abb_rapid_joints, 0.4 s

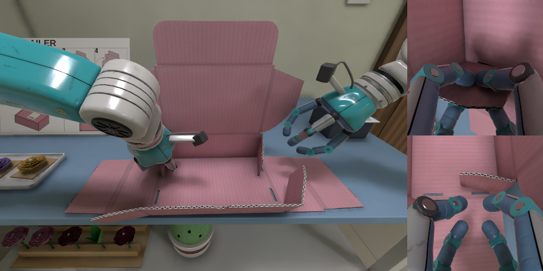R joints 58 66 -74 103 107 -39 78, 457 -189 96, 12 64 -76, 73 -57 -37, 26, tips 0 -20 123, 20 0 123, 0 20 123, -20 0 123. L joints 69 33 -89 106 -147 78 -35, 470 95 40, 55 2 -83, -57 -72 -40, 5, tips 0 10 117, 10 0 117, 0 -8 116, -7 0 116. Torso joints 453. Base. Head 0 32. Camera 165 0 288, 85 0 -53, 0 -100 0
T_ROB_R: MoveAbsJ [58.5,65.7,-74.2,103.4,107.4,-39.3,78.5], vmax, fine, tool0;
T_ROB_R: g_MoveTo 26.3;
T_ROB_R: Set_thumb [0.0,-20.1,123.3];
T_ROB_R: Set_index [20.2,0.0,123.1];
T_ROB_R: Set_middle [0.0,19.6,123.0];
T_ROB_R: Set_ring [-20.1,0.0,123.4];
T_ROB_L: MoveAbsJ [68.6,32.8,-88.8,106.4,-146.7,78.5,-34.7], vmax, fine, tool0;
T_ROB_L: g_MoveTo 4.6;
T_ROB_L: Set_thumb [0.0,9.8,116.5];
T_ROB_L: Set_index [9.9,0.0,116.5];
T_ROB_L: Set_middle [0.0,-8.2,116.0];
T_ROB_L: Set_ring [-7.0,0.0,115.8];
Set_torso [453.3];
Set_base [0.0,0.0,0.0];
Set_head [-0.1,31.9];

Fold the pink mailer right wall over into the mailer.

T_ROB_R: MoveAbsJ [58.6,65.7,-74.2,103.4,107.4,-39.5,78.6], vmax, fine, tool0;
T_ROB_R: g_MoveTo 26.6;
T_ROB_R: Set_thumb [0.0,-20.2,123.4];
T_ROB_R: Set_index [20.1,0.0,122.9];
T_ROB_R: Set_middle [0.0,20.4,122.8];
T_ROB_R: Set_ring [-20.7,0.0,122.8];
T_ROB_L: MoveAbsJ [69.0,32.8,-88.5,105.7,-145.1,77.9,-35.7], vmax, fine, tool0;
T_ROB_L: g_MoveTo 0.2;
T_ROB_L: Set_thumb [0.0,0.5,110.5];
T_ROB_L: Set_index [-8.0,0.0,104.4];
T_ROB_L: Set_middle [0.0,7.7,105.4];
T_ROB_L: Set_ring [8.8,0.0,105.0];
